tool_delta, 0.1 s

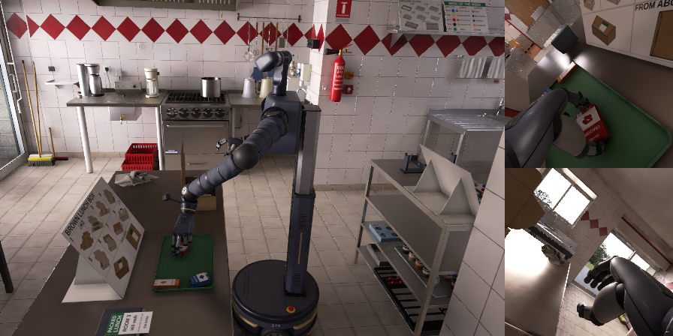R -164 738 2045, -66 74 -9, -74 -67 -10, 35, tips 15 22 124, 21 73 125, 4 72 125, -13 73 122, -28 75 109. L -260 841 1193, 0 100 0, 17 0 99, 62, tips 16 -11 125, 23 -88 126, 6 -87 125, -10 -40 64, -21 -39 57. Base. Camera 1740, 1 38 93, 100 -3 0

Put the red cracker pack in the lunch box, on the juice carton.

R500500500500500500501t500500500i500500500m500500499r500500500l500500500 L500499500500500499514t499511499i501495499m500495500r500500502l500500502 B500500500
